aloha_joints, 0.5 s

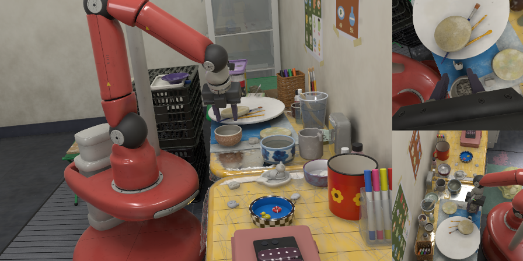R joints -19 -9 17 134 32 57 -106, 243 261 575, -22 33 -92, 83 56 0, 43. Torso joints 140. Camera 1093 -564 1010, -72 59 -37, 66 74 -12
[-0.340, -0.158, 0.303, 2.342, 0.554, 0.988, -1.844, 0.39, 0.140]

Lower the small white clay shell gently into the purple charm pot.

[-0.374, -0.120, 0.377, 2.388, 0.513, 0.837, -1.691, 0.39, 0.140]
